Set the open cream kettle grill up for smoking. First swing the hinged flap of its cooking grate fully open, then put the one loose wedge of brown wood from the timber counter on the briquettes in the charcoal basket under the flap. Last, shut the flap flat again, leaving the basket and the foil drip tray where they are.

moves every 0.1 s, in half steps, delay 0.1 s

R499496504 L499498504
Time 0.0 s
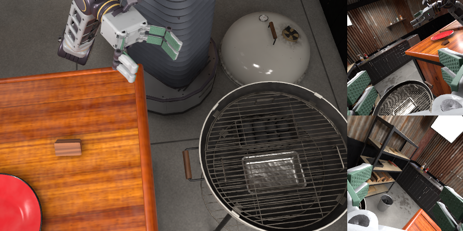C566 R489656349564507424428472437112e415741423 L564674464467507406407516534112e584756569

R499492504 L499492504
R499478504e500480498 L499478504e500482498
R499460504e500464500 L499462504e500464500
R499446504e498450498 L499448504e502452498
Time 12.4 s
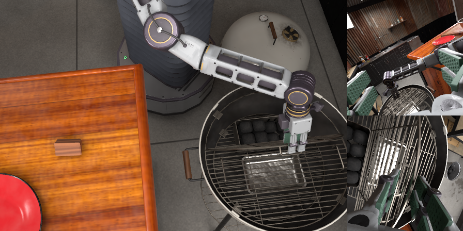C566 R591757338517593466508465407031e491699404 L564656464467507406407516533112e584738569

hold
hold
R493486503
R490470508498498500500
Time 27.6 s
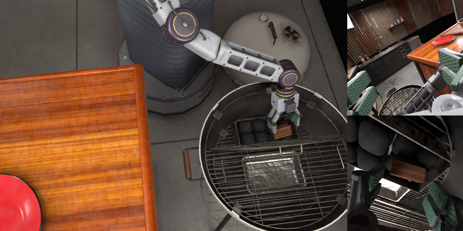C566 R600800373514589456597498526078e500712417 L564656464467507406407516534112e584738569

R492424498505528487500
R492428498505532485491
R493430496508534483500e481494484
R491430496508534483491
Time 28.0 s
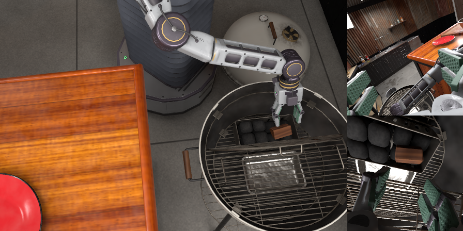C566 R599784373514589457599486503063e493709411 L564656464467507406407516534112e584738569

R489430494505534485500
R491428494505532485492
R489430494508532483500
R488432491505534485491
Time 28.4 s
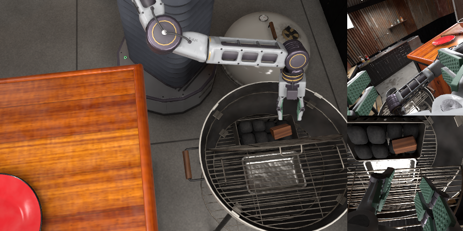C566 R597769371515589458594474478048e488706406 L564656464467507406407516534112e584738569

R490432492505534485500
R492430492505532485491
R490430490505532485500
R489432485505532485492
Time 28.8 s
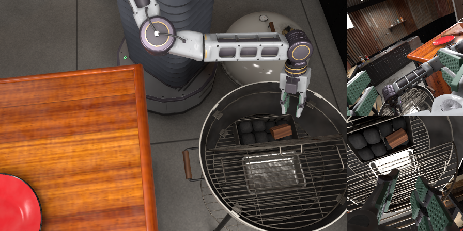C566 R595755369515589458582465455032e485703403 L564656464467507406407516534112e584738569

R489436477506532483500
R488440471506532483496e501492496
R487448458505534485500e504494499
R488458450505532485500
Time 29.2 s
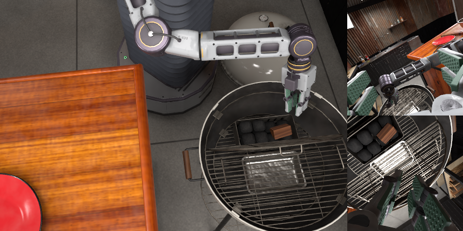C566 R592742362516589458563458435022e484701402 L564656464467507406407516534112e584738569

R488474442505532485500
R489486436505532485500
R492498435506532483500
R493506437504532482500
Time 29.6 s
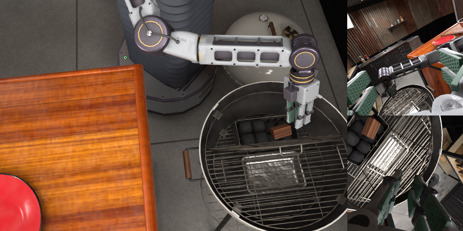C566 R590739348517590459540456420022e484700401 L564656464467507406407516534112e584738569

R495514439503532484500
R496524442503532484500
R500534443503528484500
R504544444503524486500
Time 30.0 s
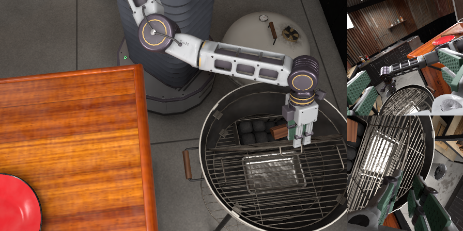C566 R590745335517589458514456411022e489699403 L564656464467507406407516533112e584738569

R506548452
R507548461498504498500
R506542473
R505530487
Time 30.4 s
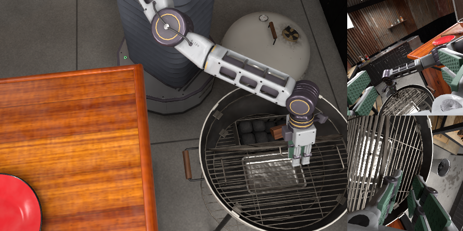C566 R592756325517589459507457410022e499697407 L564656464467507406407516533112e584738569

R501510506500498500500
R497492524504498501500e501494496
R494486536510500500500
R493486541516500501500
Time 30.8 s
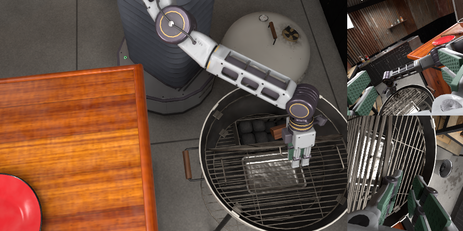C566 R592757328517591462507460408022e498696407 L564656464467507406407516534112e584738569

R494488544520500502500
R496488544522500503500
R496490544522500501500
R495492542520500500500
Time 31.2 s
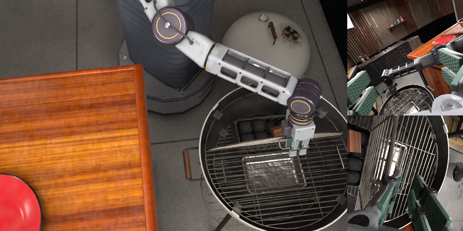C566 R591755337516596477508475403022e497696406 L564656464467507406407516534112e584738569

R492494535518500502500
R495494532516500501500
R496494526514500501500
R497496522510500502500
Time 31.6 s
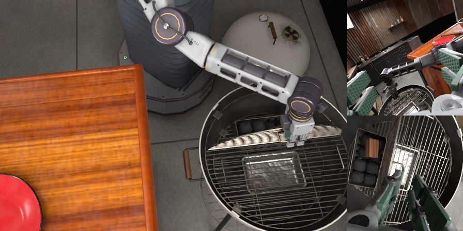C566 R590755343515598488508487401022e497696406 L564656464467507406407516534112e584738569

R497498516508500502500
R497496514506500501500
hold
hold
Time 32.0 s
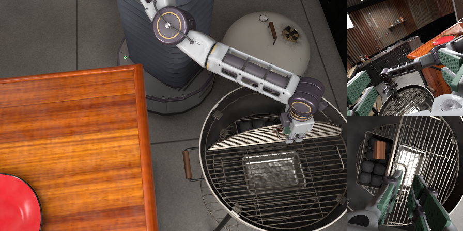C566 R590755346514599493508491401022e498696406 L564656464467507406407516534112e584738569

hold
hold
hold
R499498504
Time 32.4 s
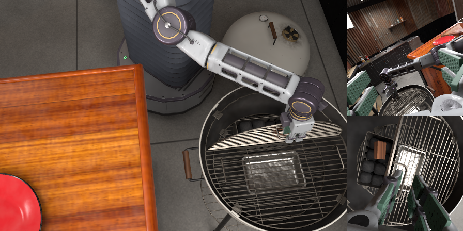C566 R590755346514599493508492401022e498696407 L564656464467507406407516534112e584738569

hold
hold
hold
R493506503
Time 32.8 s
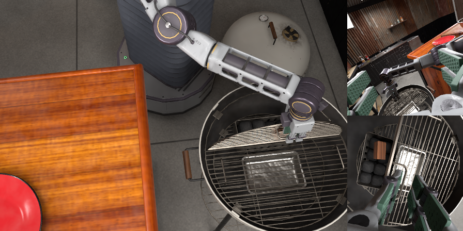C566 R590755346514599493508492401022e498696407 L564656464467507406407516534112e584738569

R489518502
R491526502
R498526502
R502522502
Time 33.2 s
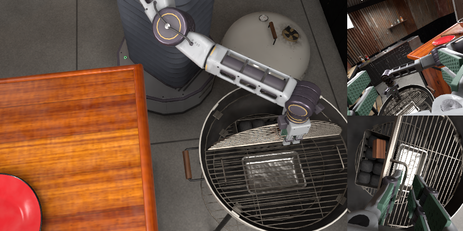C566 R589761345514599493508492401022e498697407 L564656464467507406407516534112e584738569

R503514503500500498500
R501506504
hold
hold
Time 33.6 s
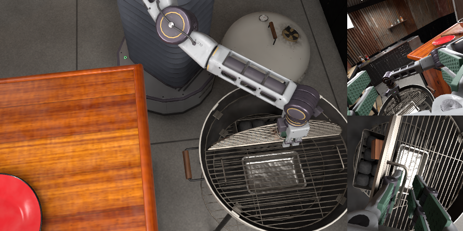C566 R590764345515599493508492401022e500698408 L564656464467507406407516534112e584738569

R496496501500500500478
R497496503
hold
hold
